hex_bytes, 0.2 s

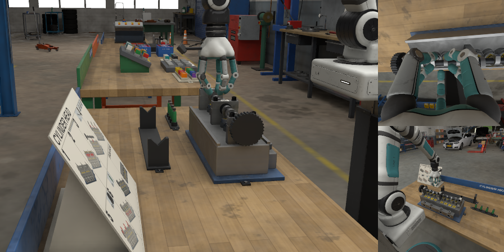R 82 237 1283, 3 100 -6, 77 2 64, 34, tips 0 -25 147, 24 -8 147, 15 20 147, -15 20 147, -24 -8 147. Base. Camera 466, 0 26 96, 100 -1 0

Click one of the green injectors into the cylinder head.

A4A8EF81D7FA819800C93800800800800800800800800800800800800800800800800800800
